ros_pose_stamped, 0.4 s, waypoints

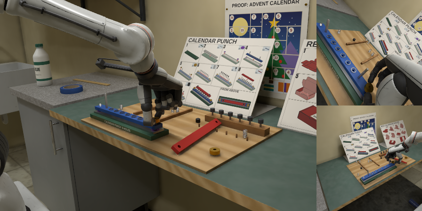R 530 -70 914, 4 1 -100, 92 39 4, 16, tips 23 40 154, 28 90 157, 9 63 98, -14 59 88, -31 58 80. Base. Camera -57 -750 1229, 63 72 -28, 74 -67 -5
pose: {position: {x: 0.5304, y: -0.0696, z: 0.9135}, orientation: {x: 0.552, y: 0.834, z: 0.016, w: 0.011}}
gripper: {position: 0.0159}
thumb: {thumb_x: 0.0226, thumb_y: 0.0397, thumb_z: 0.1542}
index: {index_x: 0.0280, index_y: 0.0904, index_z: 0.1568}
middle: {middle_x: 0.0093, middle_y: 0.0634, middle_z: 0.0983}
ring: {ring_x: -0.0137, ring_y: 0.0589, ring_z: 0.0883}
little: {little_x: -0.0309, little_y: 0.0579, little_z: 0.0798}
base: {forward: 0.0000, left: 0.0000, turn_left: 0.000}

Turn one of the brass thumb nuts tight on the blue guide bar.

pose: {position: {x: 0.5301, y: -0.0702, z: 0.9140}, orientation: {x: 0.558, y: 0.830, z: 0.013, w: 0.010}}
gripper: {position: 0.0033}
thumb: {thumb_x: 0.0099, thumb_y: 0.0490, thumb_z: 0.1542}
index: {index_x: 0.0400, index_y: 0.0810, index_z: 0.1559}
middle: {middle_x: 0.0093, middle_y: 0.0635, middle_z: 0.0979}
little: {little_x: -0.0306, little_y: 0.0579, little_z: 0.0799}
base: {forward: 0.0004, left: -0.0001, turn_left: 0.000}
